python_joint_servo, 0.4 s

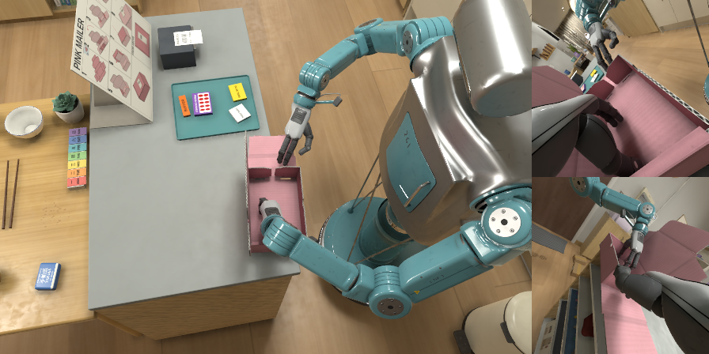R joints 5 49 -16 130 58 -55 -16, 385 -181 849, 13 15 -98, 59 78 20, 2, tips 54 89 70, 21 106 124, 4 106 125. L joints 45 13 -35 87 57 -84 -55, 499 43 838, 12 1 -99, 3 100 1, 70, tips 15 -5 124, 21 -89 126, 4 -89 125. Torso joints 286. Base. Camera 612 421 1907, -11 -44 -89, -98 18 4
right.servo_j([0.085, 0.852, -0.282, 2.265, 1.011, -0.966, -0.277])
right.gripper.move(0.002)
right.move_thumb(0.054, 0.089, 0.070)
right.move_index(0.021, 0.106, 0.124)
right.move_middle(0.004, 0.106, 0.125)
left.servo_j([0.781, 0.219, -0.606, 1.525, 0.998, -1.467, -0.958])
left.gripper.move(0.070)
left.move_thumb(0.015, -0.005, 0.124)
left.move_index(0.021, -0.089, 0.126)
left.move_middle(0.004, -0.089, 0.125)
torso.move(0.286)
base.move(0.000, 0.000, 0.000)

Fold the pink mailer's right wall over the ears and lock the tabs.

right.servo_j([-0.067, 0.932, -0.223, 2.284, 1.048, -0.769, -0.316])
right.gripper.move(0.001)
right.move_thumb(0.067, 0.074, 0.085)
right.move_index(0.021, 0.092, 0.125)
right.move_middle(0.004, 0.091, 0.125)
left.servo_j([0.779, 0.212, -0.633, 1.509, 0.961, -1.464, -0.951])
left.gripper.move(0.074)
left.move_thumb(0.016, -0.005, 0.124)
left.move_index(0.022, -0.097, 0.125)
left.move_middle(0.004, -0.090, 0.125)
